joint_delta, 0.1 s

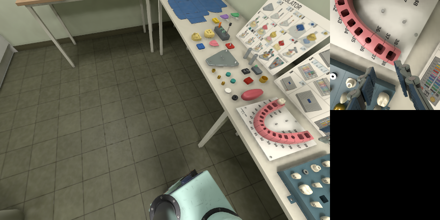R joints 9 35 20 87 -13 61 -104, 576 39 124, 0 0 -100, 89 46 0, 39. Torso joints 345. Base. Camera -47 192 614, 24 43 -87, 87 -49 0

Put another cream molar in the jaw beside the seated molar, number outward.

R540471461542530478584500 B500500500
